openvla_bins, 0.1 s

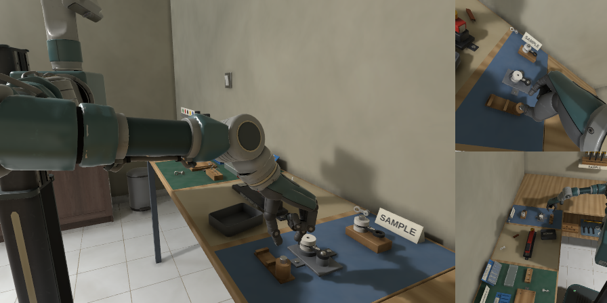R 113 158 517, 2 97 24, 97 -8 24, 12, tips 15 28 124, 15 67 125, 6 44 74, -10 40 66, -21 40 59. Camera 358, -1 -97 -24

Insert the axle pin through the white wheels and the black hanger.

128 133 128 128 128 128 21 127 123 130 127 134 130 128 128 131 128 128 129 128 128 130
